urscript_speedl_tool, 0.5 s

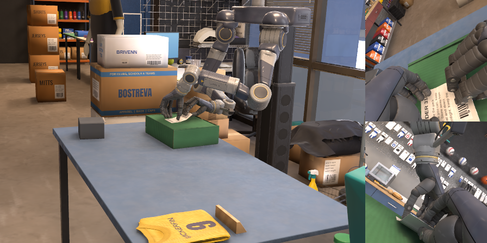R 35 474 2125, -75 53 -40, -47 -85 -26, 0, tips 15 41 123, 21 52 124, 4 52 122, -12 51 120, -28 53 109. L -23 477 2094, -1 100 1, 70 2 -72, 36, tips 15 -21 125, 21 -73 126, 4 -72 125, -13 -73 122, -27 -75 109. Base. Camera 1385, 1 23 97, 100 -3 0

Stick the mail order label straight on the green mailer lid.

speedl(in_tool([0.000, 0.000, 0.000, 0.00, 0.00, 0.00]), a=5) # right
rq_move(255) # right
set_thumb([0.000, 0.000, 0.000]) # right
set_index([0.000, 0.000, 0.000]) # right
set_middle([0.000, 0.000, 0.000]) # right
set_ring([0.000, 0.000, 0.000]) # right
set_little([0.000, 0.000, 0.000]) # right
speedl(in_tool([-0.002, 0.000, 0.016, 0.00, 0.00, 0.00]), a=5) # left
rq_move(160) # left
set_thumb([0.000, 0.000, 0.000]) # left
set_index([0.000, 0.000, 0.000]) # left
set_middle([0.000, 0.000, 0.000]) # left
set_ring([0.000, 0.000, 0.000]) # left
set_little([0.000, 0.000, 0.000]) # left
set_base([0.000, 0.000, 0.000])
